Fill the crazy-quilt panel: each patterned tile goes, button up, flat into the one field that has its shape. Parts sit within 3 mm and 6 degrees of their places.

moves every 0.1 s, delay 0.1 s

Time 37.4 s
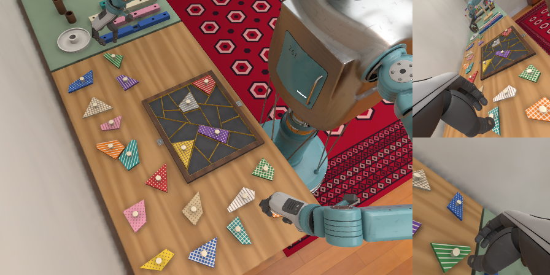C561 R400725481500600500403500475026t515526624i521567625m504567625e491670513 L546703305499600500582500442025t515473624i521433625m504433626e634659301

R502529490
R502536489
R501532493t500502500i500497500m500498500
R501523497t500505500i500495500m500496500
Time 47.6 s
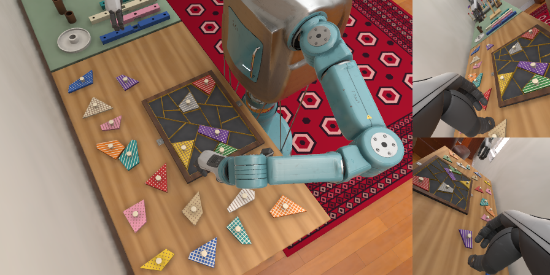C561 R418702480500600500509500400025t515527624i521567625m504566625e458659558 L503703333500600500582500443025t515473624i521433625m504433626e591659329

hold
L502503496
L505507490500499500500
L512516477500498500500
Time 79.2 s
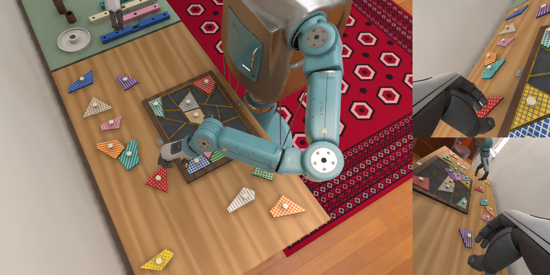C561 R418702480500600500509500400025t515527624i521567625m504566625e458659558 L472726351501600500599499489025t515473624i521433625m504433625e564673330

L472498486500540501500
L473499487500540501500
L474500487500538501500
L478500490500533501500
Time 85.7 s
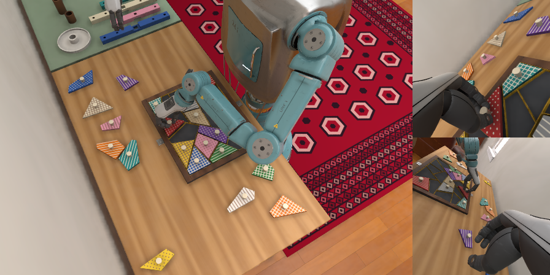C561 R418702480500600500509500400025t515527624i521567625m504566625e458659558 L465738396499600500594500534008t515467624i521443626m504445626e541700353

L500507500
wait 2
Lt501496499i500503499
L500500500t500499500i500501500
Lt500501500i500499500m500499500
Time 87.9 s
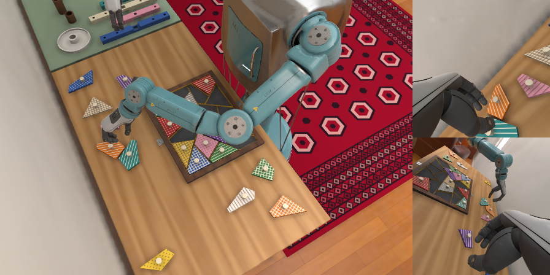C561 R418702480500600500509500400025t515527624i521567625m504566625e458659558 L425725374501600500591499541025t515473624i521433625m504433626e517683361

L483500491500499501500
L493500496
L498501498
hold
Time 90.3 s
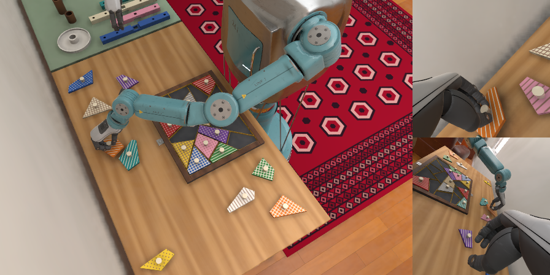C561 R418702480500600500509500400025t515527624i521567625m504566625e458659558 L416736374500600500591500541007t515464624i521439626m504446624e510683373

L533478501500524500500
L547486502500533500500
L556494503500539499500
L559499504500542499500
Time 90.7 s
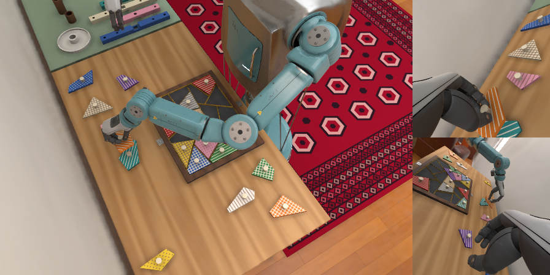C561 R418702480500600500509500400025t515527624i521567625m504566625e458659558 L430728375499600499600501506007t515464624i522439626m504446624e522685356

L559500504501543499500
L559501503501543499500
L559500503501543499500
L559501503501543499500
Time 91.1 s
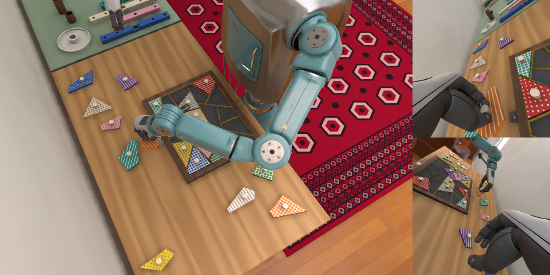C561 R418702480500600500509500400025t515527624i521567625m504566625e458659558 L455728376499600499586500448007t515464624i522439626m504446624e541685342

L558500503501543499500
L558501503501543499500
L558500504500543499500
L559500503500543499500e517493492
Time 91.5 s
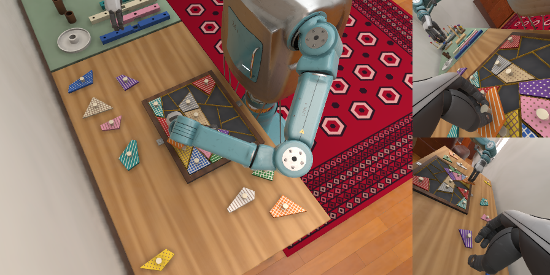C561 R418702480500600500509500400025t515527624i521567625m504566625e458659558 L479728378499600499540500409007t515464624i522439626m504446624e553684336

L559501503501543499500e515493493
L559501503501543499500
L559501504500543499500
L558501503500543499500t502497499i499505498
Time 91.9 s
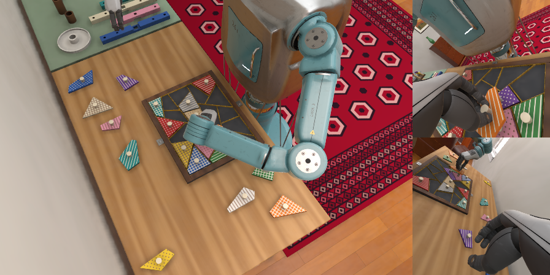C561 R418702480500600500509500400025t515527624i521567625m504566625e458659558 L503728380499600500480499402007t515464624i522439626m504446624e561681333

L556503503500541499500
L546508502500534499500
L533516502500525498500
L519519501500515499500
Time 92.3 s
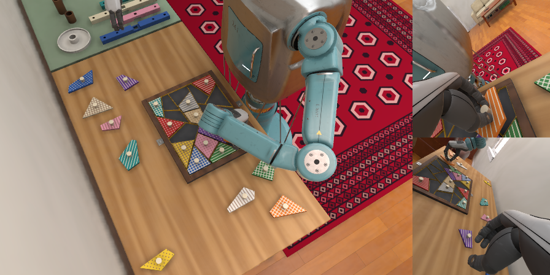C561 R418702480500600500509500400025t515527624i521567625m504566625e458659558 L524731381499600500434499425007t516465624i521440625m504446624e566681332

L508518501500506499500
L502512500
L500506500
hold
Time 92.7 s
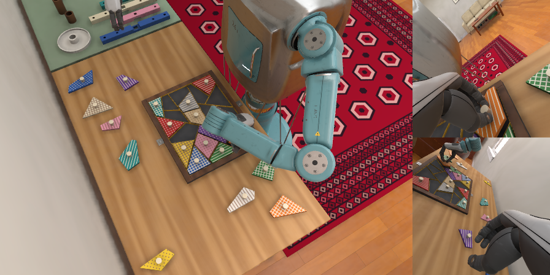C561 R418702480500600500509500400025t515527624i521567625m504566625e458659558 L528737382500600500427500431007t516465624i521440625m504446624e567683333

hold
hold
L498501500
L497503501500499500500
L498507501
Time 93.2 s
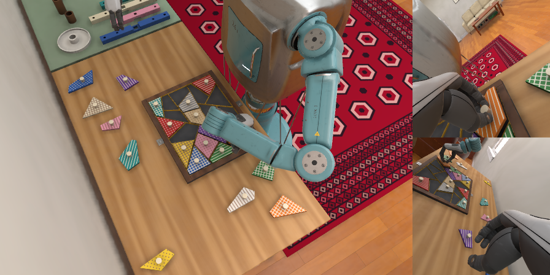C561 R418702480500600500509500400025t515527624i521567625m504566625e458659558 L527738382500600500428500431007t516465624i521440625m504446624e567684333

L500510500
L500507499
L500503500
hold
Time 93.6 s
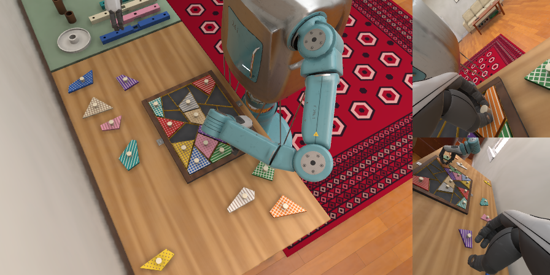C561 R418702480500600500509500400025t515527624i521567625m504566625e458659558 L527740382500600500428500431007t516465624i521440625m504446624e567685334

hold
L500501500t500498500i500502500
L500500500t500499500i500499500
Lt500501500m500499500
Lt500502500i500498500m500498500
Lt500503500i500498500m500497500
L500499500t500503500i500497500m500496500
L500497500t500508500i500493500m500490501
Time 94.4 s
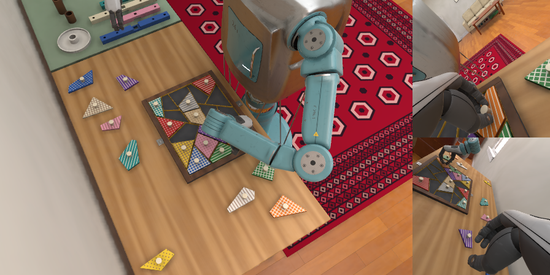C561 R418702480500600500509500400025t515527624i521567625m504566625e458659558 L527740382500600500428500431011t515467624i521438625m504444624e567685334

L500493498i500495500m500491501
L505486492t500504500i500498500m500493501
L511480484500499500500m500497500
L521478471
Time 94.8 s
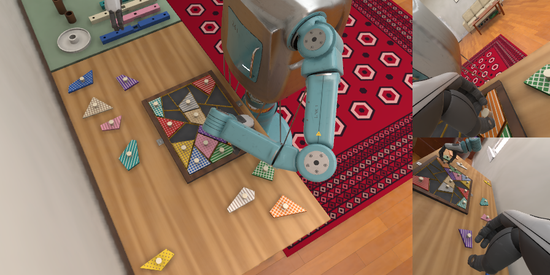C561 R418702480500600500509500400025t515527624i521567625m504566625e458659558 L528736380500600500428500431025t515474624i521433625m504434625e568683333

L528480460500499500500
L531484456500499500500
L528487459500499500500
L520490472
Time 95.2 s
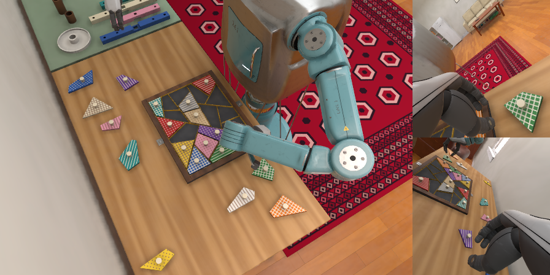C561 R418702480500600500509500400025t515527624i521567625m504566625e458659558 L540728364499600500429500429025t515473624i521433625m504433625e584672330

L511493485
L504496494
hold
hold
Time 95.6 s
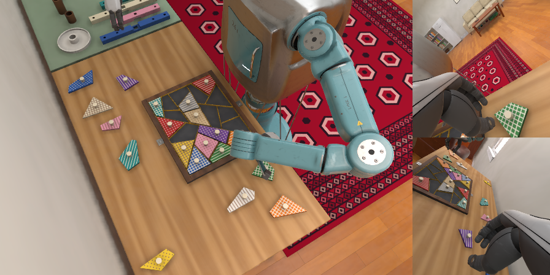C561 R418702480500600500509500400025t515527624i521567625m504566625e458659558 L544725358499600500429500429025t515473624i521433625m504433625e591666330

hold
L505515495
L509530491
L509536491
L506532493t500497500i500502500m500503500
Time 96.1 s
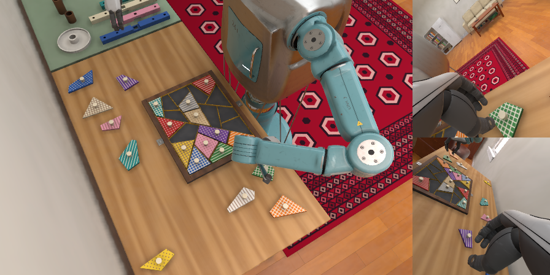C561 R418702480500600500509500400025t515527624i521567625m504566625e458659558 L546733356500600500429500429025t515473624i521433625m504433625e592667330

L503523497t500495500i500504500m500505500e497503500
L501514499i500504500e497502500
Lt500496500i500505500m500505500
Lt500496500i500505500m500505500
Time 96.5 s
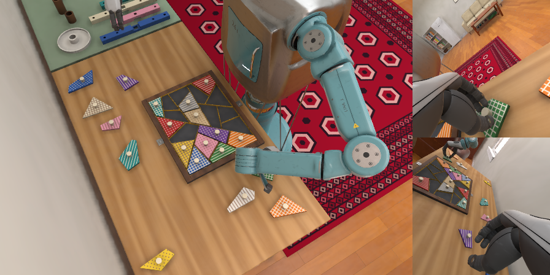C561 R418702480500600500509500400025t515527624i521567625m504566625e458659558 L548742354500600500429500429018t516470624i521437625m504438625e592668330

L500500500500499500500t500496500i500505500m500505500
Lt500496500i500505500m500505500
Lt500498500m500505500
Lt500499500i500501500m500501500
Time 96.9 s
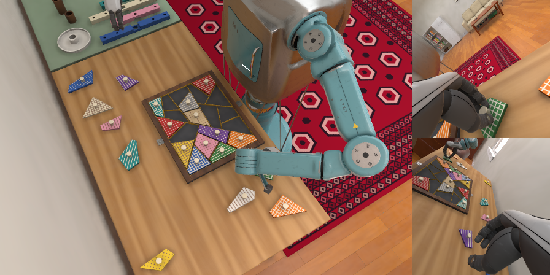C561 R418702480500600500509500400025t515527624i521567625m504566625e458659558 L548742354500600500430500429009t516466625i521441626m504443625e592669331

Lt500495499i500503499m500500499
L500496500t500495498
L500490500t500493498i500504499m500502499
L498482503500499500500t500495499
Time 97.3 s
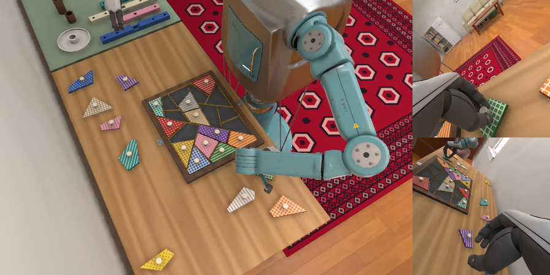C561 R418702480500600500509500400025t515527624i521567625m504566625e458659558 L548740354500600500430500429008t515465624i521442626m504443625e592668331

L496475507500498500500
L489473519500493500500
L481478536500486500500
L473486551500480500500
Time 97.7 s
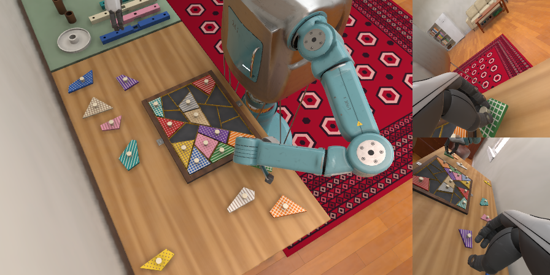C561 R418702480500600500509500400025t515527624i521567625m504566625e458659558 L543730362499600499438499422007t515465625i521443626m504444625e591667330

L469494560501477500500
L466498563501476500500e468522501
L466500564501475500500
L467501563501475500500
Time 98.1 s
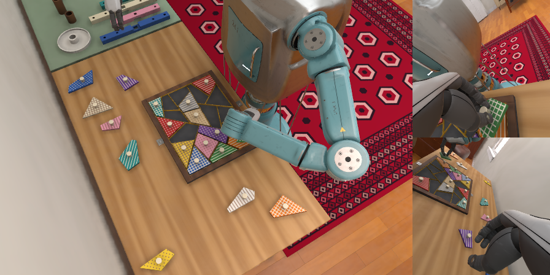C561 R418702480500600500509500400025t515527624i521567625m504566625e458659558 L529728387500600499467499406007t515465625i522443626m504444625e578676330

L468503562501476500500
L473508552501480501500
L480515537501485501500
L489519521501491501500
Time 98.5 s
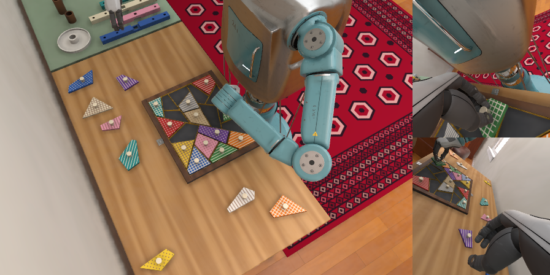C561 R418702480500600500509500400025t515527624i521567625m504566625e458659558 L519730407500600500493500400007t515465625i522443626m504444625e566685334

L496519509
L499513502
L500506500
hold
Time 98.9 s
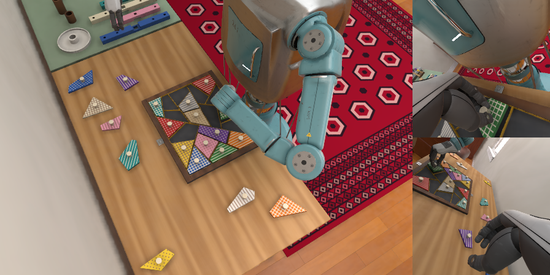C561 R418702480500600500509500400025t515527624i521567625m504566625e458659558 L517737411500600500498500400007t515465625i522443626m504444625e564690337

hold
L500503499500499500500
L500505499500497500500
L500507499
L500508500
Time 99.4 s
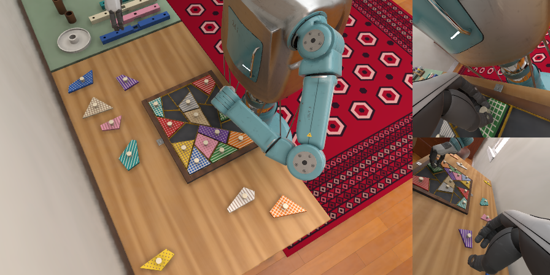C561 R418702480500600500509500400025t515527624i521567625m504566625e458659558 L517738410500600500500500400007t515465625i522443626m504444625e565690337

L500506500
Lt501495499
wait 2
Lt501497499i500502499m500501500
L500500500t500501500i500501500m500501500
Li500499500m500499500
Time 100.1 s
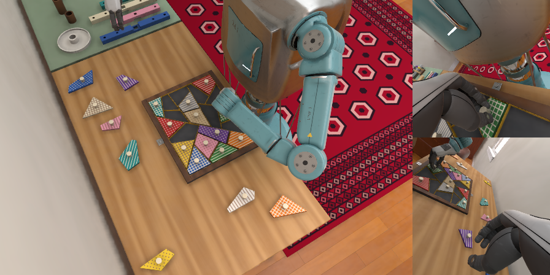C561 R418702480500600500509500400025t515527624i521567625m504566625e458659558 L517740410500600500501500400008t515466625i522442626m504444626e566691338

Lt500502500i500498500m500498500
Lt500502500i500497500m500497500
L500499500t500503500i500497500m500497500
L500497499t500509500i500492500m500491500
L500493498t500507500
L500486491500498500500t500504500
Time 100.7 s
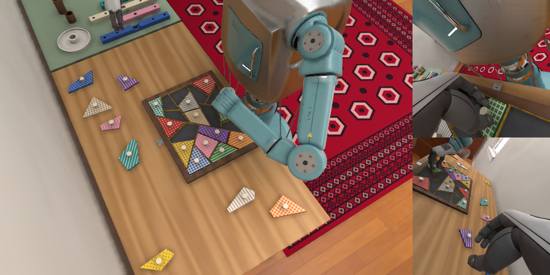C561 R418702480500600500509500400025t515527624i521567625m504566625e458659558 L517739410500600500501500400020t515472625i522436626m504437626e566691337

L501479480499496500500
L504478463500492500500t500499500
L505480449500489500500
L506484441500488500500
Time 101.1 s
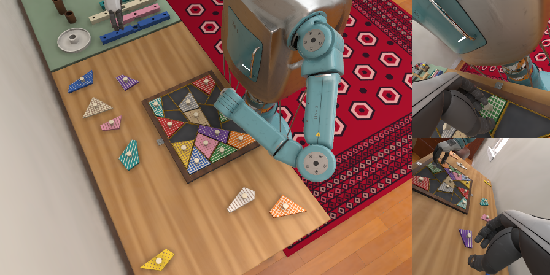C561 R418702480500600500509500400025t515527624i521567625m504566625e458659558 L517732402500600500507500400026t515474625i522433626m504433626e572684333

L505488439500487500500
L505491438500487499500
L506493437500487500500
L506497437500487500500
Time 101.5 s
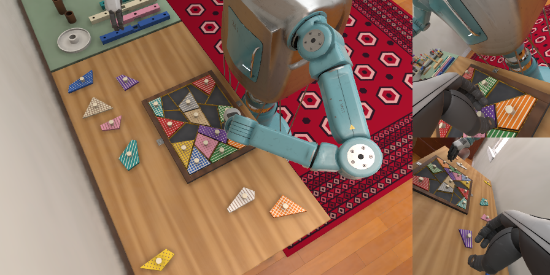C561 R418702480500600500509500400025t515527624i521567625m504566625e458659558 L520726374500600500527500404026t515473625i522433626m504433626e593666330

L506499437499486500500
L505500438499486499500
L506501439500487499500
L505501442500488500500
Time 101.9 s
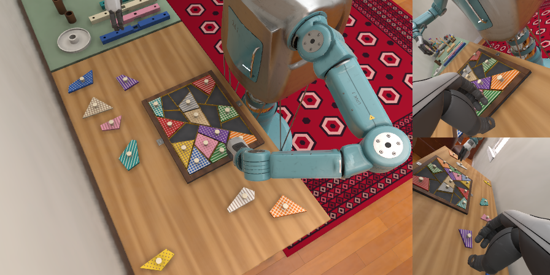C561 R418702480500600500509500400025t515527624i521567625m504566625e458659558 L523725351500600500544500410026t515473625i522433626m504433626e599660331

L505500449499489500500
L504500465499493500500
L502500481499496500500
L500500493
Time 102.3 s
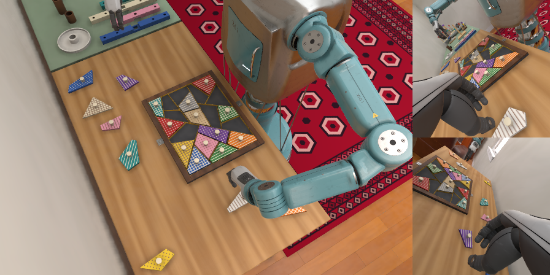C561 R418702480500600500509500400025t515527624i521567625m504566625e458659558 L526725329500600501557501418026t515473625i522433626m504433626e600659332

hold
hold
hold
L505515503
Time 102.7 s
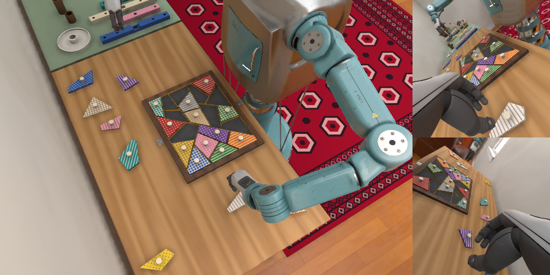C561 R418702480500600500509500400025t515527624i521567625m504566625e458659558 L525725328500600500558500418026t515473625i522433626m504433626e600659332

L509530506
L510536506
L507532504t500496500i499505500m501504500
L503523502t500493500i499507500m501506500
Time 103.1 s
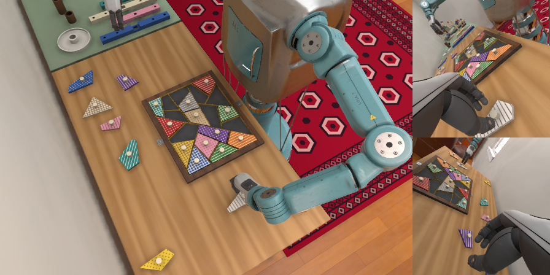C561 R418702480500600500509500400025t515527624i521567625m504566625e458659558 L529738330500600500558500418024t515473625i522433626m504434626e600662332

L501514501i500507500
L500506500t500494499i500507499m500506499
L500502500t500494499i500507499m500506499
Li500507500m500505500
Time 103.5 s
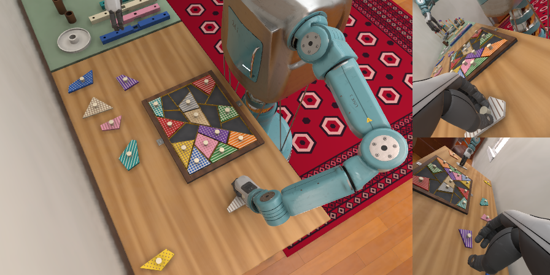C561 R418702480500600500509500400025t515527624i521567625m504566625e458659558 L529742330500600500558500418011t515466625i521441626m504440625e599663332

Lt500501500i500501500m500504500
Lt500497499i500502499m499500500
Lt501495498i499503498m500500499
Lt501493498
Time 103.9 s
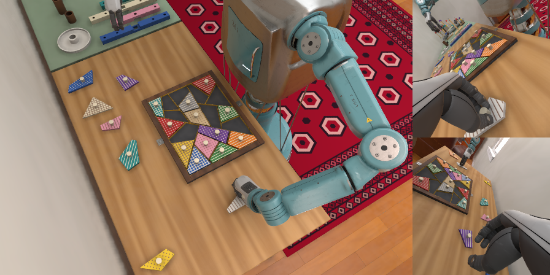C561 R418702480500600500509500400025t515527624i521567625m504566625e458659558 L529742330500600500558500418009t515467625i521443626m504443625e599663332

L500496500i500504499
L500490500m500501500
L499481502500501500500
L497474507500503500500
